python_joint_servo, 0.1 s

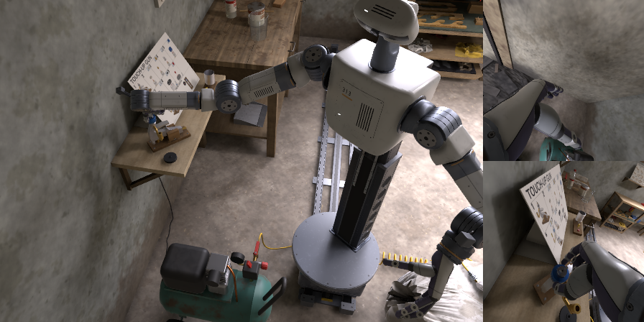R joints 59 34 11 32 -33 -101 119, 516 -710 170, 12 -25 -96, -91 -42 0, 25, tips 15 19 124, 16 73 125, 6 45 63, -10 43 56, -22 42 51. L joints -4 55 33 125 -118 82 -73, 493 411 352, 61 -64 -47, -45 -76 46, 96, tips 15 12 123, 21 -106 124, 4 -106 125, -13 -107 122, -28 -104 102. Torso joints 812. Base. Camera 984 483 1215, -42 -53 -74, -76 65 -3
right.servo_j([1.033, 0.600, 0.192, 0.553, -0.580, -1.769, 2.082])
right.gripper.move(0.025)
right.move_thumb(0.015, 0.019, 0.124)
right.move_index(0.016, 0.073, 0.125)
right.move_middle(0.006, 0.045, 0.063)
right.move_ring(-0.010, 0.043, 0.056)
right.move_little(-0.022, 0.042, 0.051)
left.servo_j([-0.066, 0.968, 0.572, 2.190, -2.060, 1.426, -1.278])
left.gripper.move(0.096)
left.move_thumb(0.015, 0.012, 0.123)
left.move_index(0.021, -0.106, 0.124)
left.move_middle(0.004, -0.106, 0.125)
left.move_ring(-0.013, -0.107, 0.122)
left.move_little(-0.028, -0.104, 0.102)
torso.move(0.812)
base.move(0.000, 0.000, 0.000)

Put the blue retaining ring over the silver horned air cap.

right.servo_j([0.836, 0.608, 0.228, 0.857, -0.488, -1.747, 1.827])
right.gripper.move(0.026)
right.move_thumb(0.015, 0.018, 0.124)
right.move_index(0.016, 0.074, 0.125)
right.move_ring(-0.010, 0.042, 0.056)
right.move_little(-0.022, 0.042, 0.050)
left.servo_j([-0.067, 0.967, 0.574, 2.191, -2.059, 1.427, -1.278])
